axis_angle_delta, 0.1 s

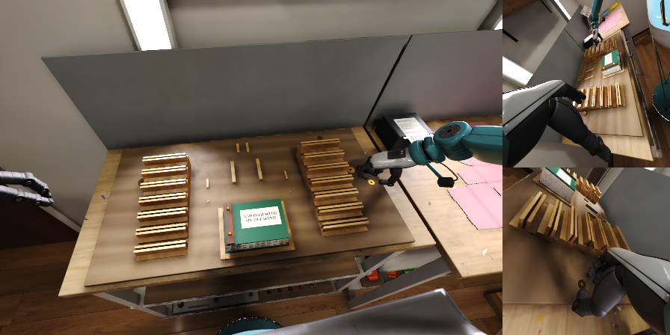R 440 -449 818, -1 0 -100, 57 82 0, 16, tips 17 25 106, 17 69 107, 6 44 74. L 361 330 1055, 0 0 -100, -49 87 0, 96, tips 15 12 123, 21 -106 124, 4 -106 125. Base. Head -12 52. Camera 132 -15 1383, 60 -13 -79, -20 -98 0

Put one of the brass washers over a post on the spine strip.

right position: 0.0 0.0 -0.7; rotation: -0.21 -0.54 0.81 0.3; gripper: 1.6; thumb: 0.0 0.0 0.0; index: 0.0 0.0 0.0; middle: 0.0 0.0 0.0
left position: 0.0 0.0 0.0
base: 0.0 0.0 0.0
head: -0.1 0.0
